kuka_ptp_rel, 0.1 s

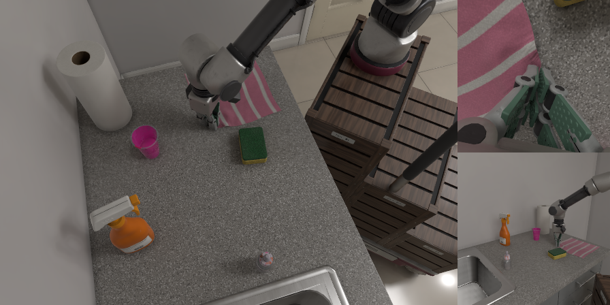R joints -64 38 87 0 55 61, 600 448 18, 0 -1 -100, -6 100 -1, 2. Camera 296 868 802, 24 -40 -88, -88 -48 -1

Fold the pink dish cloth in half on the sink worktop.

PTP_REL {A1 0.14, A2 -1.80, A3 1.66, A4 0.01, A5 0.24, A6 1.61}
GRIP(0.0)
